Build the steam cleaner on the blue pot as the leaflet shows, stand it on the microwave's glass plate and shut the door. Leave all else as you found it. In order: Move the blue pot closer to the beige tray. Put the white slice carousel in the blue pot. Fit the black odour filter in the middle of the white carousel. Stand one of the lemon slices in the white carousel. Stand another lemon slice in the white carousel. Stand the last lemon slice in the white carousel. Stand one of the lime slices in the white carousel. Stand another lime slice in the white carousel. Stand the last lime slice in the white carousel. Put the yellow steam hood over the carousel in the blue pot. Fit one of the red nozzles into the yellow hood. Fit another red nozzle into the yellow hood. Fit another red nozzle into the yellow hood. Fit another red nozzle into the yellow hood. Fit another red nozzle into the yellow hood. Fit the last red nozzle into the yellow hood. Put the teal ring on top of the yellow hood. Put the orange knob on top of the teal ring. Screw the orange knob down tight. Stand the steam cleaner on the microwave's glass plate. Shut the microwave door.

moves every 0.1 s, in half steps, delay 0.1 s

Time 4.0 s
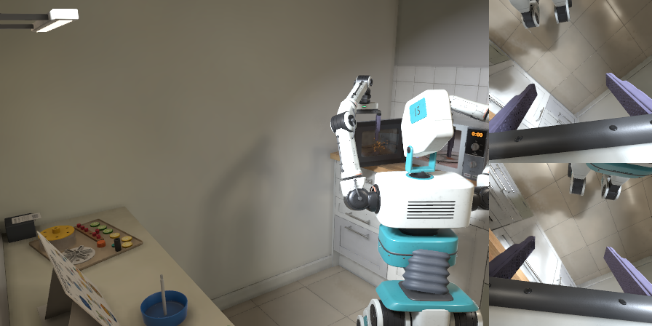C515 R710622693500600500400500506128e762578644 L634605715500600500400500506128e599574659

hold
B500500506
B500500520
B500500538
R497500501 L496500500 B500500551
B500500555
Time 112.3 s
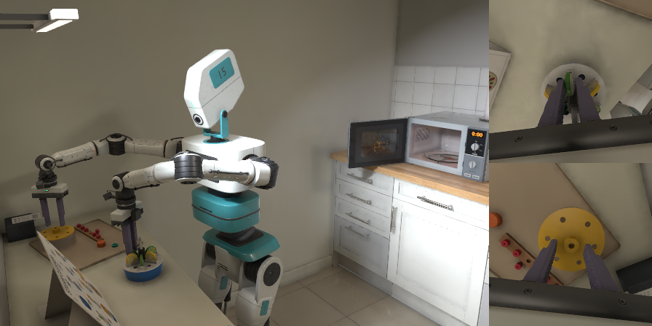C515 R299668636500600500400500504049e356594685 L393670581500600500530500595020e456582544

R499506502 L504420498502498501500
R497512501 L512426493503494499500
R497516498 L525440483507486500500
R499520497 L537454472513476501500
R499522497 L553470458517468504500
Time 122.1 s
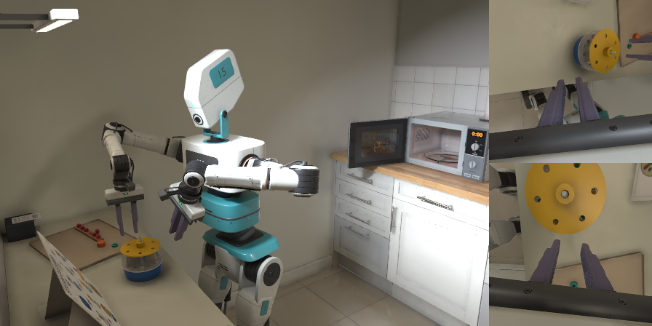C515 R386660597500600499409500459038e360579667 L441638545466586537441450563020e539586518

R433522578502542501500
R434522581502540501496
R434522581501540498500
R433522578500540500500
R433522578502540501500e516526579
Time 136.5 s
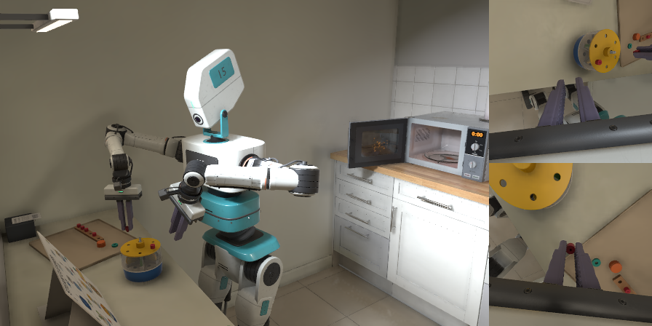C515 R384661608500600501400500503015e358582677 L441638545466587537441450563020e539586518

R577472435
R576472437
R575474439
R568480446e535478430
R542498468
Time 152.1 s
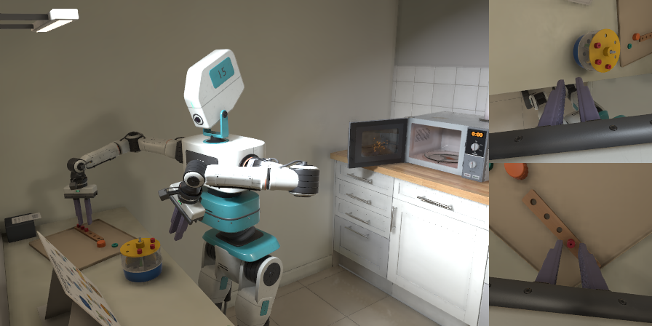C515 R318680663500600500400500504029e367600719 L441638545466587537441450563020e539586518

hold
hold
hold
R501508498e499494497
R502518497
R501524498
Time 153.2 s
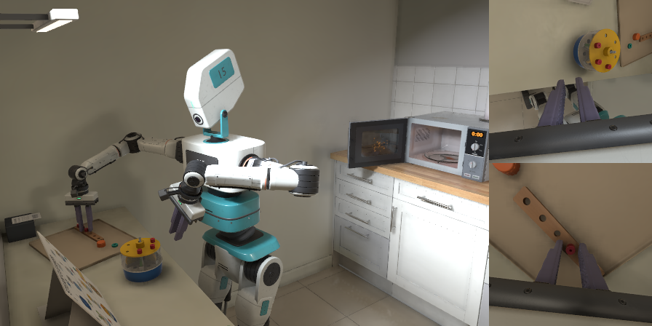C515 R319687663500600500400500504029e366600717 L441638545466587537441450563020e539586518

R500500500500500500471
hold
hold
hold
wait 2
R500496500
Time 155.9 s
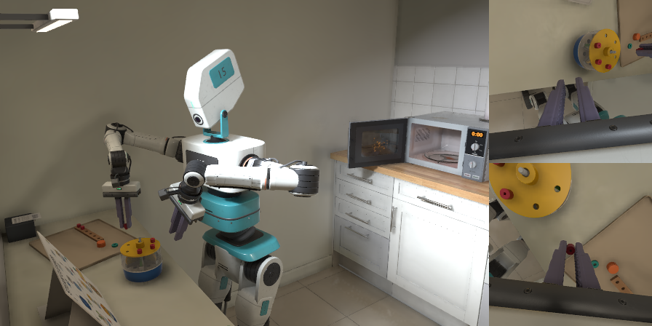C515 R384657604500600500400500504015e359581676 L441638545466587537441450563020e539586518

R571476434
R566482442e525476428
R540498464
R514512485
R501512498
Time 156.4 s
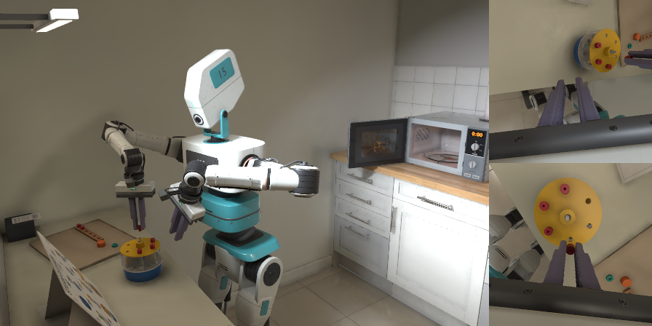C515 R400653590500600500400500504015e364576655 L441638544466587537441450563020e539586518

hold
hold
hold
R498512499
R498522499
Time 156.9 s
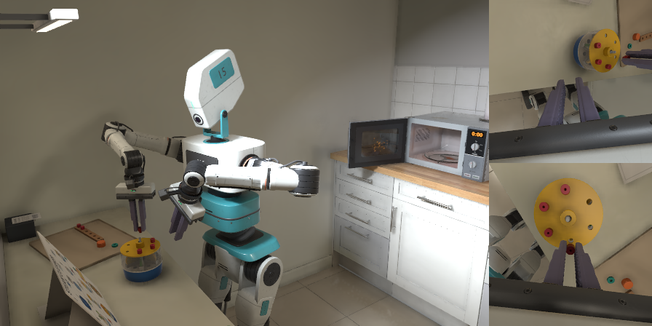C515 R400655590500600500400500504015e364577655 L441638545466587537441450563020e539586518

R498528499
R498530499
R498528499
R500524500
R500522500
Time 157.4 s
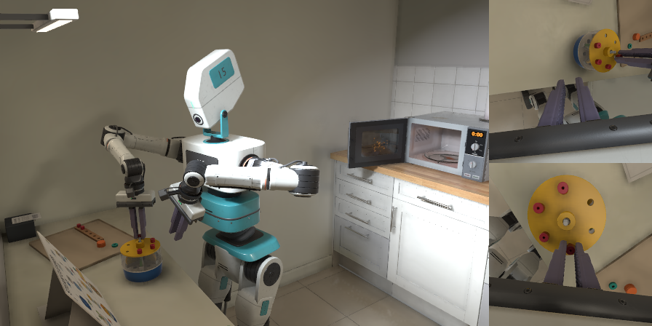C515 R399662590500600500400500504015e363580654 L441638545466587537441450563020e539586518

R500522500
R500524500
R500524500
hold
hold
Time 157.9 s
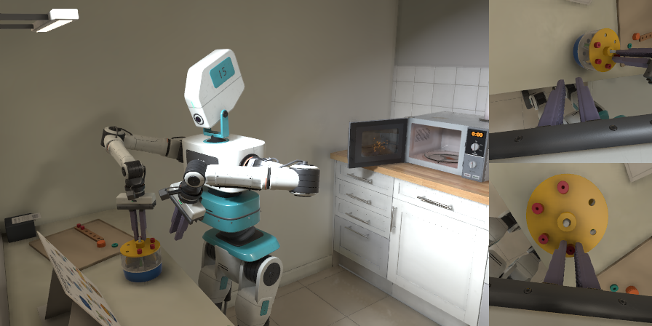C515 R400664589500600500400500504015e363581653 L441638545466587537441450564020e539586518

hold
R500518500
R500512500
R500506500
R500502500500498500514
R500500500
R500500500500500500500
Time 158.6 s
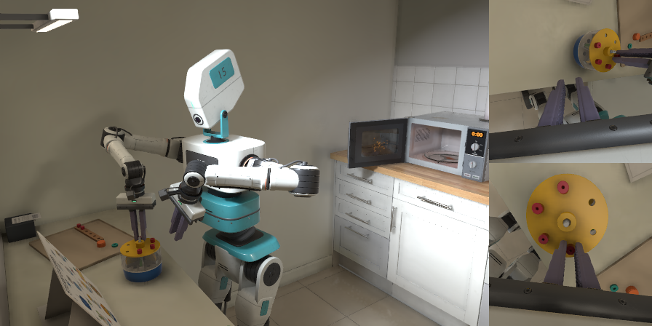C515 R400664589500600500400500504015e363581653 L441638545466587537441450563020e539586518

hold
R500498500
R500484500
R496468502
R478464519
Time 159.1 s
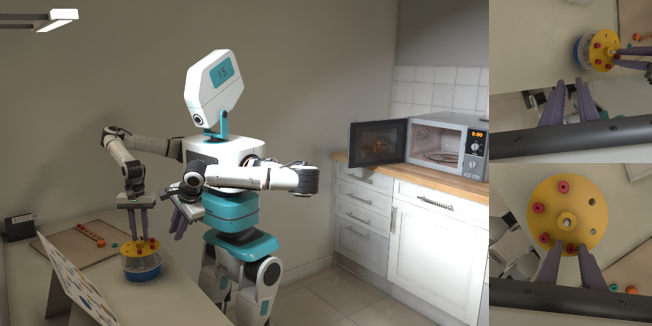C515 R400663590500600500400500504029e363581654 L441638545466587537441450563020e539586518

R458472540
R437490557e483500579
R424506570
R422516574
R420522572
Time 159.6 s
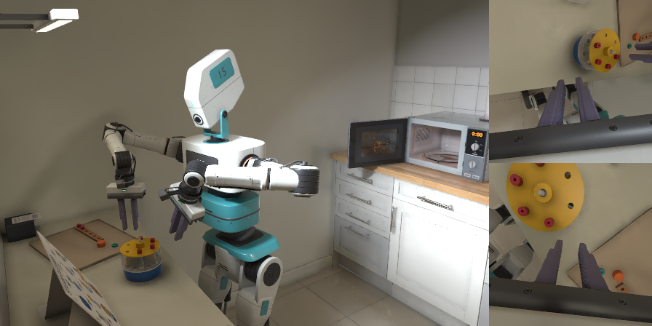C515 R386657601500600500400500504029e359580671 L441638545466586537441450563020e539586518

R420524572
R422522574e505524589
R420520572e510522580
R420520572e515522574
R420522572
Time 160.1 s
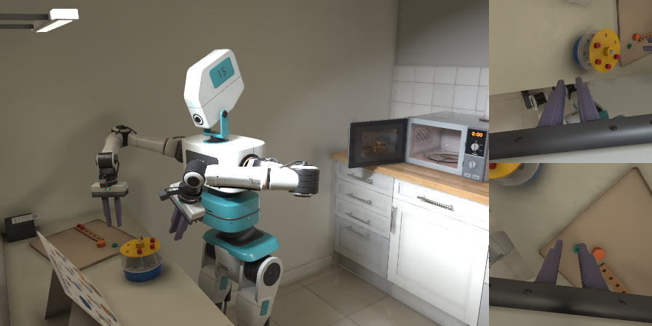C515 R364663621500600499400500504029e359588697 L441638545466586537441450563020e539586518

R420522572
R422522574
R422520574
R420520572
R421522571
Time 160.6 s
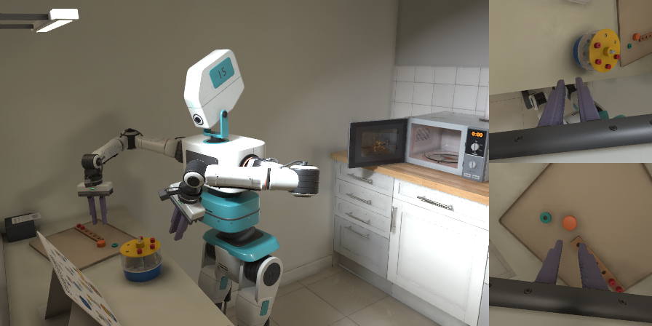C515 R342669642501600500400501504029e364595713 L441638545466586537441450563020e539586518

R421522571
R420520572
R420520572e505504508
R425522568e500500500
R446526546e498500496
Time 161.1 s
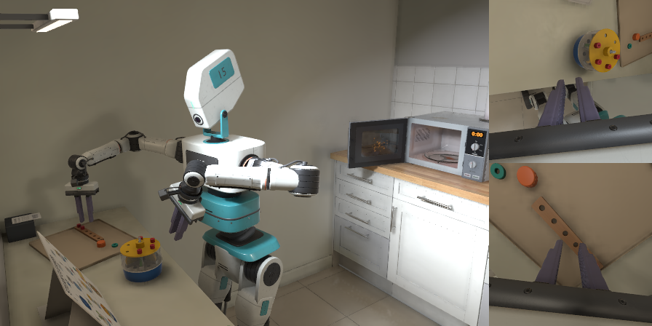C515 R320675662501600500400501504029e367599719 L441638545466587537441450563020e539586518

R472526525
R490518508
R497506501
hold
hold
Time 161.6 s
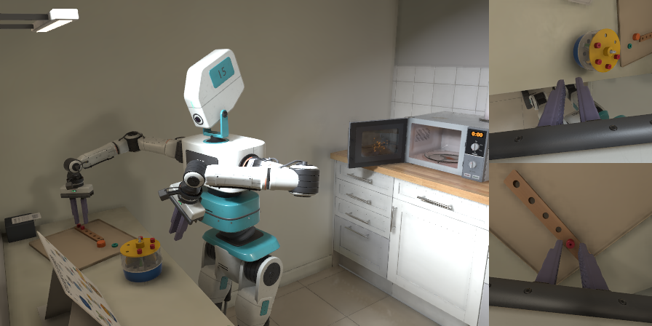C515 R312680669500600500400500504029e367599718 L441638545466587537441450563020e539586518

R501508498
R501518498
R500524500
R500524500
R500520500
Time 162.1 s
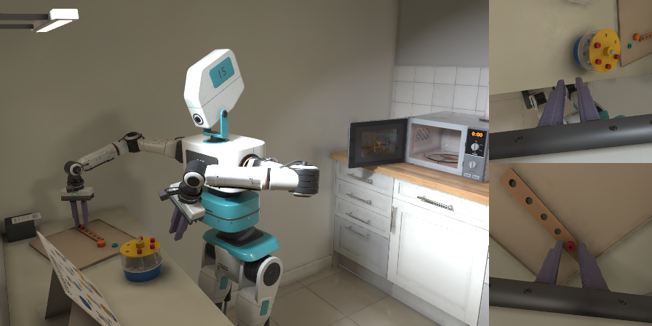C515 R312684669500600500400500504029e366600718 L441638545466587537441450563020e539586518

R500514500
R500508500
hold
hold
R500498500500500500471
hold
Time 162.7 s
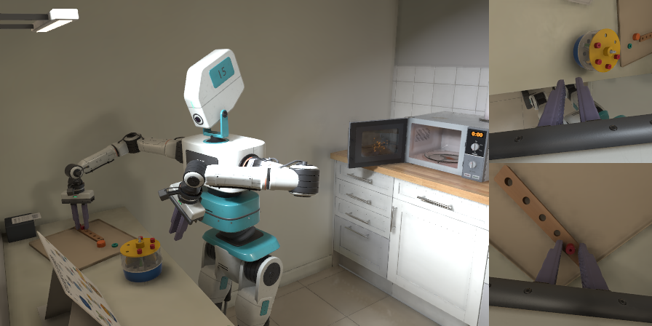C515 R312687669500600500400500504029e366601717 L441638545466587537441450563020e539586518

hold
hold
hold
hold
R500498500
R500484500
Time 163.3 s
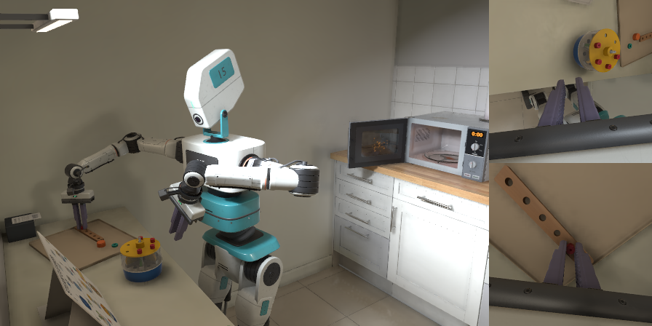C515 R312687669500600500400500504015e366600717 L441638545466587537441450563020e539586518

R503470495
R523462472
R543462447
R554468430
R563474420
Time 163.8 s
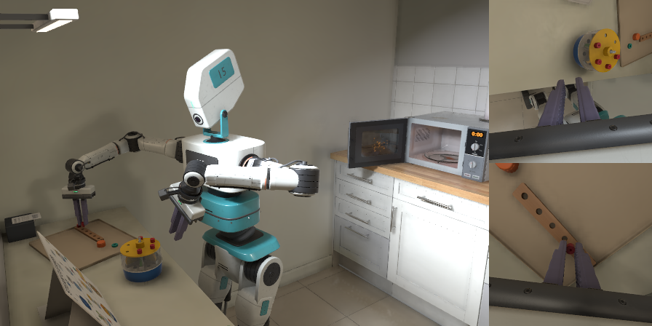C515 R317679663500600500400500504015e367599718 L441638545466587537441450563020e539586518

R567476417e487482472
R567476417e484480466
R568476416e482478458
R568478416
R566476416
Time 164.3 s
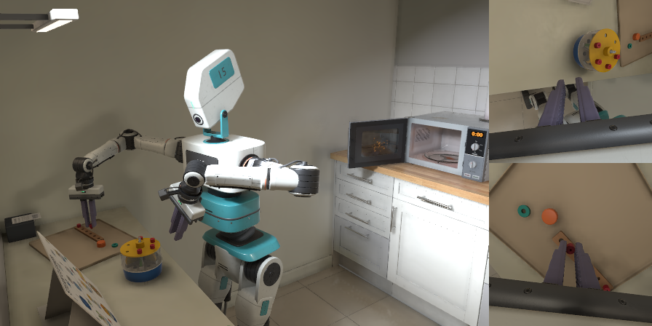C515 R335672640500600500400499504015e363594709 L441638545466587537441450563020e539586518

R566476416
R567476417
R567476417e489474429
R567476417e492472424
R566476416e496476421
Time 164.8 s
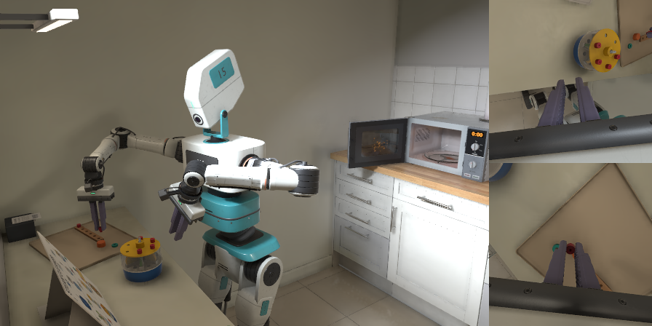C515 R354665617500600500400500504015e358588691 L441638545466587537441450563020e539586518

R566476416e501478417
R567476417e506480416
R567476417e513480413
R566478416e518482412
R566476416e525484414
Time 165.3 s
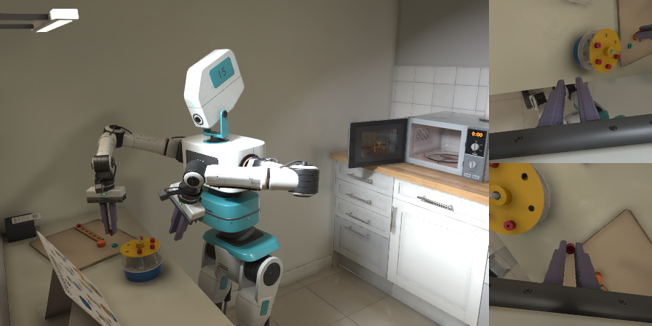C515 R373659594500600501400500504015e359582667 L441638545466587537441450563020e539586518

R567476417e531486415
R565476418e537488417
R559482426e539490425
R537498453
R515512481
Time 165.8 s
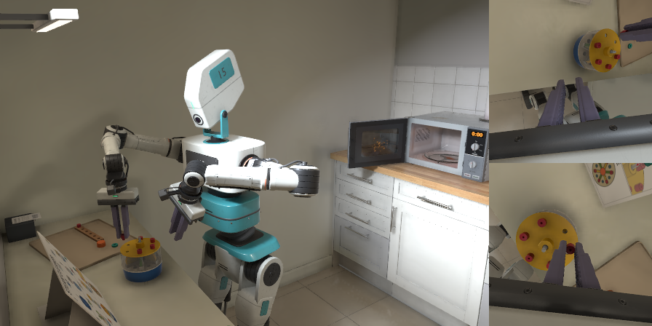C515 R391653572500600501400500504015e369578643 L441638545466587537441450563020e539586518

R502514497
hold
hold
hold
R498510499
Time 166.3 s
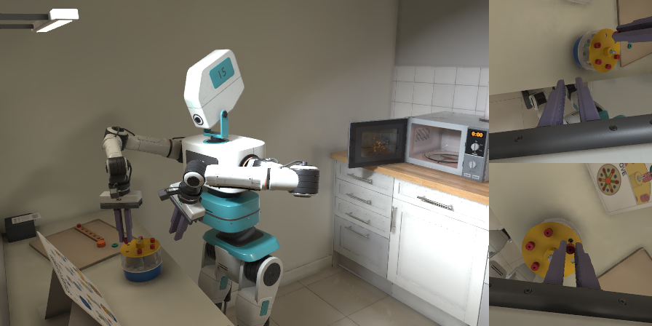C515 R393654569500600500400500504015e370579640 L441638545466587537441450563020e539586518

R498522499
R498528499
R500530500
R500528500
R500524500
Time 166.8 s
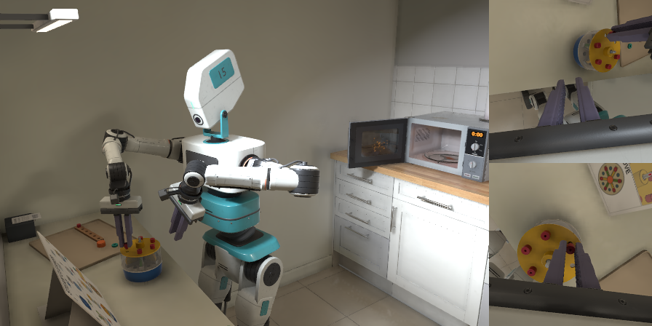C515 R393660569500600500400500504015e370582640 L441638545466587537441450563020e539586518

R500520500
R500522500
R500526500
R500524500
R500524500
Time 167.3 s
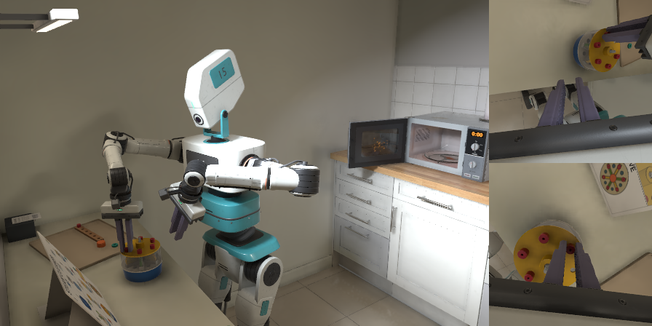C515 R393664569500600500400500504015e369584639 L441638545466587537441450563020e539586518

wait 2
R500518500
R500512500
R500504500
R500500500500500500513
R500498500
